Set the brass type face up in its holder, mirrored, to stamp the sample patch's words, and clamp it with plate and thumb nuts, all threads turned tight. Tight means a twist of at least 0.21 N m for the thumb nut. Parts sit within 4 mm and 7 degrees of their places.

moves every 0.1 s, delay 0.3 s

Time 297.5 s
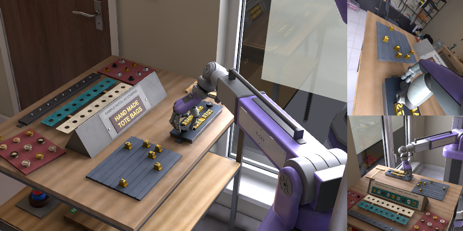C534 R516747594500600501413501451033t515523622i524571623m507572623r491531578l482532570e547696587

R500498500499482500500t500503500i500496500m500495500
Rt500503500i500496500m500495500
Rt499499500i500496500m499500500
Ri500496499
R500500499500516500500i500495499m500500499
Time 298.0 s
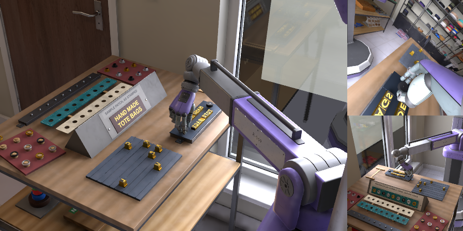C534 R516747594500600500453500412023t516527622i524565623m507566624r491531578l482532570e536696597

R500500499500539500500t500504499i499499500m500496499
R501499500500552500500t501509498i499497499m500493498r500499496l501500498
R501499500500556500500t501511497i499496499m500493498l501499496
R501499500501557500500t502511497i499494498m500492497r500499496
R501499500501556500500t502512497i499493499m500491497r500499496l501499496
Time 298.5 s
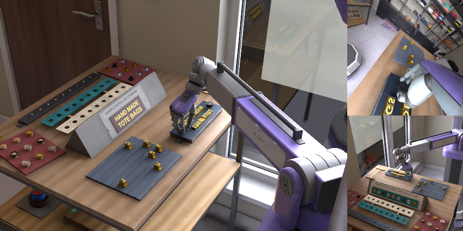C534 R516747594501600499413500451021t515528621i524563623m506566623r492531577l483532568e545696590

R501499500501557500500t502513496i499492498r500499496l501500496
R502499500501556500500m499490496r500499496l501500496
R502499500501556500500i498492498r500499496l501500496
R502499500501556499500r500499496l501500496
R502499500502556499500t501511497i498491498r500499496
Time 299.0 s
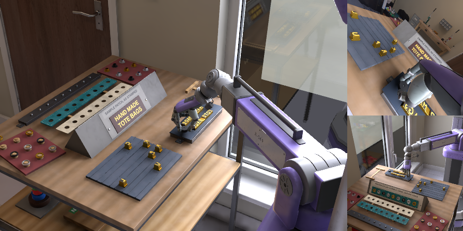C534 R516747594500600498409501541020t515529621i524563623m507566623r492530572l483531562e552696564

R502499500502555499500t500511497r500499496l500500497
R502499499501555499500
R503499499501556499500r500500497
R503499500501556498500
R503499500500557498500
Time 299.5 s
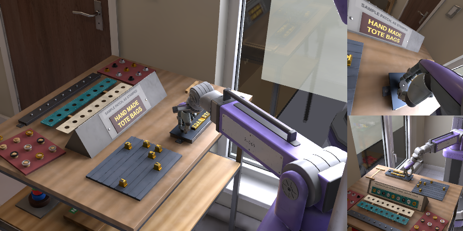C534 R515747594499600499487501599020t516530621i524564623m506565623r492528566l484531557e537696547

R503499499500557498500t498512496m500491497r500501498
R502499499500556498500
R502499499499556499500
R502499498499556499500t497513496m500493498r500500498
R502499498499542499500
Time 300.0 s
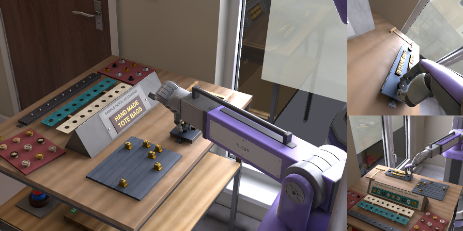C534 R516747595499600501579500562020t517528622i524563623m506563623r492529565l483531556e513696555

R502499498499520499500
R502499498
hold
R501499498i499494499m500495498
R501499498499498500500t499507498i499497499m500497499r500500499
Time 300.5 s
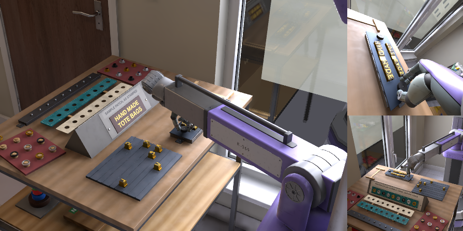C534 R516747595500600501600500507020t515527622i524562623m506563623r492529564l483531556e505696569

R501499498499496500500t500499500i499500500m499500500r500500501
R501499498500482500500i500501500m500501500r499500500
R501500498500462500500r500500499
R501499499500448500500t499499500i500501500m500501500r500500499
R500499499500443500500t499499500i500501500m500502500
R500499499500443500500t499495500i500506500m500506500r500500501l500500501
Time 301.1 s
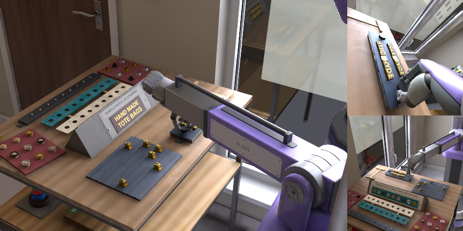C534 R516747595500600500597500525023t516525622i524564623m506564623r492528565l483531556e508696563

R500499499500442501500t500497500i500507499m500507500r500500503l500499505
R500499500501443501500t500499500i499506499r499502509l499501507
R500499500501443501500t500501500i499502499l499501510
R501498500501443501500r499501505
R501498500501444501500t500501500r500501503l500501507
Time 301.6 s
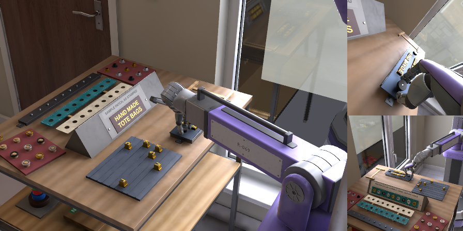C534 R516748594500600498530502595033t515522622i524570623m506571623r492528568l483530559e529696547

R501498500501445502500r500501503l500501504
R501498501501444502500r500501503
R501498501501444502500l500501502
R500498501501443501500
R500498501500443501500
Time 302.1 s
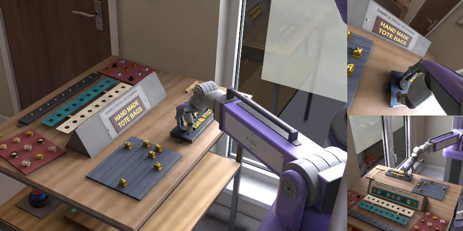C534 R516748594501600499435502576033t515523622i523571623m506572623r492531577l482532569e549696555

R500498501500443501500
R500499501500443501500
R500499501499442501500
R500499500499443501500t500504500i500499501m500496500
R500499500499443501500t500505500i500498501m500494500
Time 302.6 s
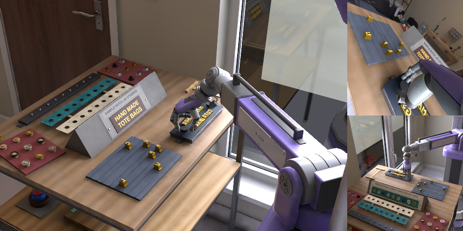C534 R516747594501600501404501474033t515523622i523571623m506572623r491531578l482532570e550696581

R500499500499456500500t500505500i500496500m500494500
R500499501500478500500t500502500i500493500m500494500
Rt499499500i500491499m500494500
R500499500500499500500m500499499
Ri500495499
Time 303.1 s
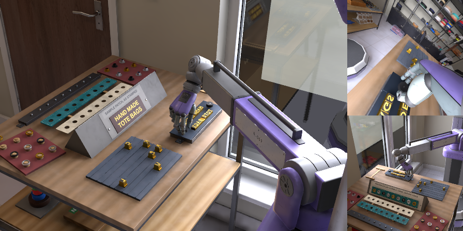C534 R516747594500600500451500413025t516527622i523568623m506566623r491531578l482532570e536696597

R500500500500512500500t500506499i500499500m500495499r500500499
R500500500500534500500t500511497i499496499m500492498r500499496l501499498
R501500500500550500500t501513497i499495499m500491498l502499496
R501500500501556500500i499494499m499491497r500499496
R501499500501557500500t501513496i499493498m499490496r500499496l502499496
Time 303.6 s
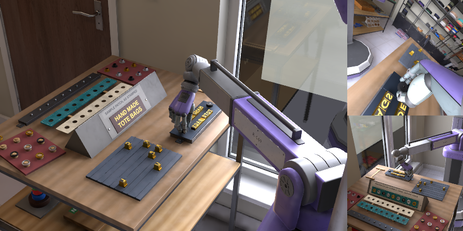C534 R516747594501600500442500418022t515527622i524563623m506565624r491531578l482532570e540696595

R501500500501557500500t502514495i499492498m499489495r500499496l501499496
R502500501501557500500m500488495r500499496l501499496
R502499500501557500500r500499496l501500496
R502499500501557500500r500499496l501500497
R502500500502557500500t501513496i498491498r500499496l501500497
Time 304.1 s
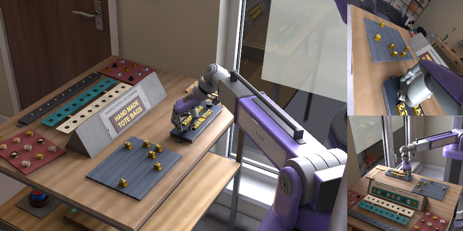C534 R515748594501600499400501506020t515529622i524562623m506565624r492530572l483530563e552696571

R503500500502556499500r500499496l500500498
R502499499501554499500
R502500499501554499500t500512496r500500496l500501499
R503500499501556499500
R503500499500556498500
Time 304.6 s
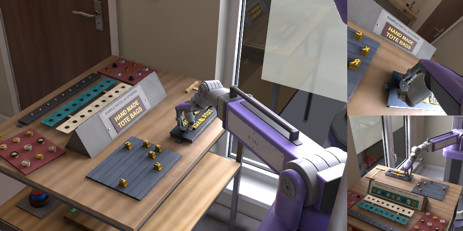C534 R515748594500600499455501589020t517529622i525563623m507565624r492528567l483530558e542696549

R503499499500557498500
R502499499500557498500
R502500498500557498500
R502499498499557499500t498514496m499490497r500501498
R502499498499557499500
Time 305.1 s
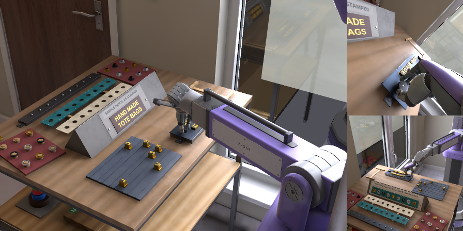C534 R516748595499600500552501585020t518528622i525563623m507563623r492528565l483531557e519696551

R501499498499546499500
R501499498499524499500t497516495i498493498m500492496l501500500
R501499498499507499500
hold
hold
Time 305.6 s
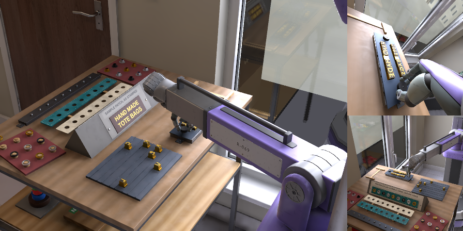C534 R516747595500600501600500510020t517527622i524561623m506562623r492529564l483531557e505696569

R501499498500498500500t499509498i499496499m499495498
R501499498500493500500t500501500i500499500m500499500r500500499
R501499498499474500500t500499500i500501500m500501500r500500501
R501500498499454501500r499500500
R501499499500444501500t499499500i500500499m500501500r500500499
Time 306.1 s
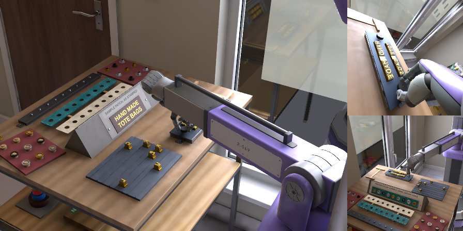C534 R516748595500600500600500509021t517527622i524562623m506563623r493529564l483531556e505696568

R500499500501443500500t499499500i500500499m500501500r500500499
R499499500501443500500t500496500i500503499m500505500
R500499499501443501500t499496500i499507499m500508500r499501506l500499505
R501498499501442501500t499498500i499507500l499500509
R501498499501442501500t499501499i499504500l499500506
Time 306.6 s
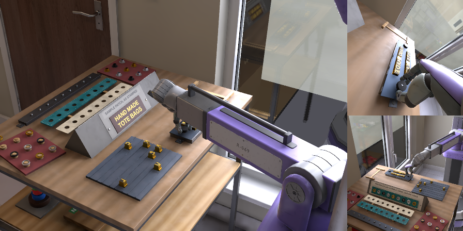C534 R516748594501600499560501580025t517525622i524566623m507565623r493529565l483531556e521696550

R500498500501444501500i500500501r500501503l499502508
R500498501501446502500t499501500r500501503
R501498501501444502500i500499500r500501503l500501506
R501498501501443502500m500499500r499501503
R501498501501443502500r499500503l501501502
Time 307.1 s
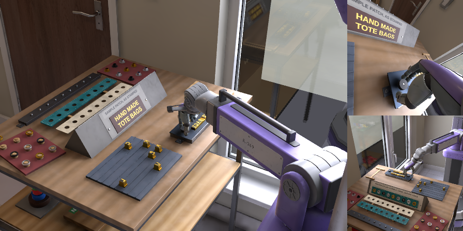C534 R516748594501600498463503593034t516523622i524572623m507572623r492530572l482531566e544696550

R501498501501443502500
R500498501501443501500r500500502
R500498501501442501500
R500499501500443501500
R501499501499443501500t500502500m500498500
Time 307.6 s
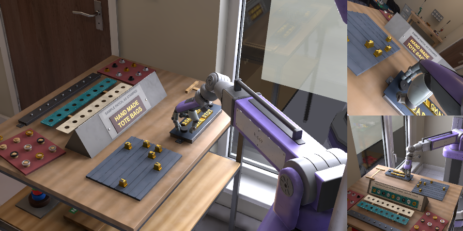C534 R516748594501600499401501517033t515523622i523571623m507571623r491531577l481532570e552696573

R501499501499444500500t500505500i500496500m500494500
R500499501500445500500t500506500
R500499500500463500500t500505500i500496500m500494500
R500499500t499500500i500496500m500499500
R500500500500497500500i500496500
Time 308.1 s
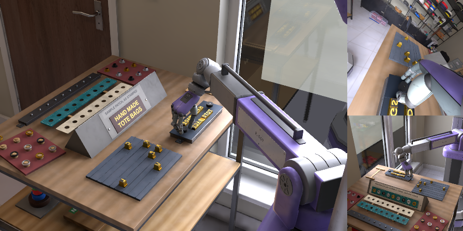C534 R516747594501600500435500424027t515526622i523569623m507567623r491531578l482532570e538696596

R500500500t499500499i500496500
R500500500500502500500i500495499m500499499
R500500500500520500500i500497500
R500500500500542500500t500507499m500496499r500500499
R501499499501554500500t501513497i499496499m499493498r500499496l501499497
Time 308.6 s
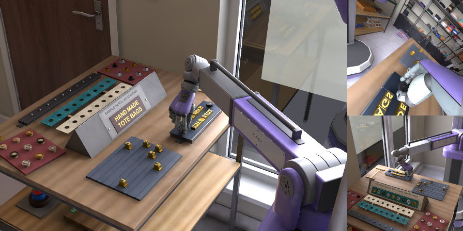C534 R516748594501600500452500412023t515526622i524563623m507566623r491531578l482532570e536696597

R501499500501557501500t501516495i499493498m499491497l502499496
R500499500501556501500m499490496r500499496
R501499500501556500500r500499496l502499496
R501499501501556500500i498493498r500499496l501499496
R501499501501556500500i498492498r500499496l501499496
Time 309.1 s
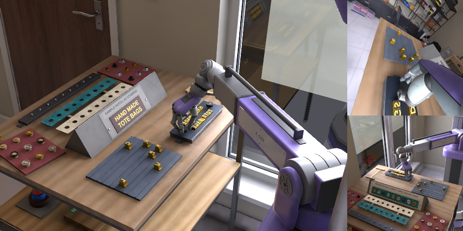C534 R516748594501600499403500474020t515529622i524563623m506566623r492531575l483531567e551696579

R501499500501556500500t501512496m500489496r500499496l501499496
R502499500501556499500r500499496
R502499500501556499500r500499496l500500498
R502499500501554499500r500499496
R503500500501555499500
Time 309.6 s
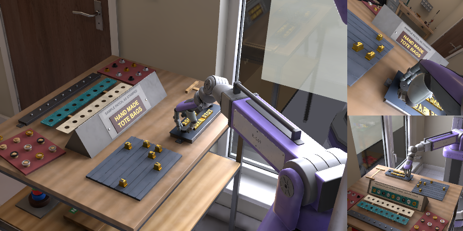C534 R515748594500600498437501577020t515530621i524564623m506566623r492529570l484530560e548696553

R503500500501555498500r500500496l500501499
R504499500500556498500
R504499500500557498500
R504499499499558498500
R503499498499557498500
